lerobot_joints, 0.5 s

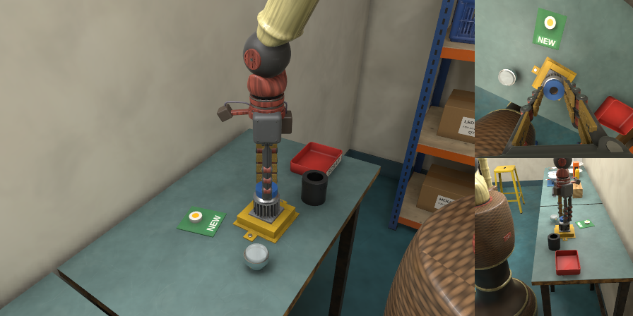R joints -18 8 39 103 0 29 141, 473 144 102, 0 0 -100, 83 -55 0, 45. Torso joints 247. Camera -47 497 567, 74 -41 -54, -50 -86 -4
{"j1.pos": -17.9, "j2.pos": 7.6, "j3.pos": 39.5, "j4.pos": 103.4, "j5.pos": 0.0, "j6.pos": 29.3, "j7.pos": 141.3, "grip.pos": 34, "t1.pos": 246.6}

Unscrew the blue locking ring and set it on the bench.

{"j1.pos": -18.0, "j2.pos": 7.7, "j3.pos": 39.4, "j4.pos": 103.4, "j5.pos": -0.2, "j6.pos": 29.4, "j7.pos": 87.2, "grip.pos": 27, "t1.pos": 246.5}
